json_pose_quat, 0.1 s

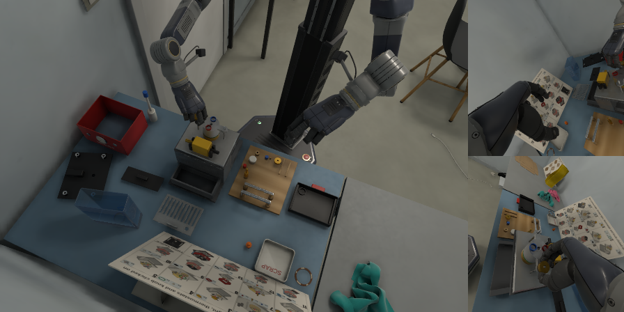R 509 -75 223, 0 -1 -100, 19 98 -1, 18, tips 13 30 124, 24 63 125, 6 62 125, -10 40 63, -21 39 56. L 457 269 414, 25 -9 -97, -91 33 -26, 64, tips 15 -7 125, 24 -86 126, 7 -86 126, -10 -41 66, -21 -39 59. Base. Camera 898 404 1068, -38 -30 -88, -67 74 4
{"right": {"position": [0.509, -0.075, 0.223], "rotation": [0.002, -0.097, -0.995, 0.003], "gripper": 0.018, "thumb": [0.013, 0.030, 0.124], "index": [0.024, 0.063, 0.125], "middle": [0.006, 0.062, 0.125], "ring": [-0.010, 0.040, 0.063], "little": [-0.021, 0.039, 0.056]}, "left": {"position": [0.457, 0.269, 0.414], "rotation": [0.077, -0.569, 0.812, -0.107], "gripper": 0.064, "thumb": [0.015, -0.007, 0.125], "index": [0.024, -0.086, 0.126], "middle": [0.007, -0.086, 0.126], "ring": [-0.010, -0.041, 0.066], "little": [-0.021, -0.039, 0.059]}, "base": [0.000, 0.000, 0.000]}

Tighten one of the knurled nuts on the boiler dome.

{"right": {"position": [0.508, -0.074, 0.223], "rotation": [0.002, -0.306, -0.952, 0.002], "gripper": 0.003, "thumb": [0.017, 0.043, 0.120], "index": [0.023, 0.056, 0.123], "middle": [0.005, 0.054, 0.122], "ring": [-0.010, 0.040, 0.060], "little": [-0.020, 0.040, 0.054]}, "left": {"position": [0.457, 0.270, 0.414], "middle": [0.007, -0.087, 0.126], "ring": [-0.010, -0.040, 0.065]}}
